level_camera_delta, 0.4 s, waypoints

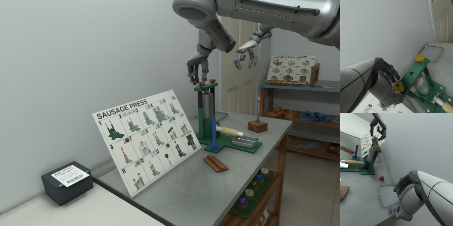R 430 148 1307, 1 100 0, -100 1 -8, 45, tips 14 20 134, 25 81 135, 7 81 135, -11 43 71. L 123 168 986, 1 100 -1, 49 -2 -87, 38, tips 14 -23 134, 26 -78 136, 7 -78 135, -11 -44 69. Base. Camera 1202, -2 30 96, 100 7 0

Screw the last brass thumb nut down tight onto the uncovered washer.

R501501501500500500499t500500500i500500500r500500500 L501501502500397501501t500500500i500500500m500500500r500501502 B500500500
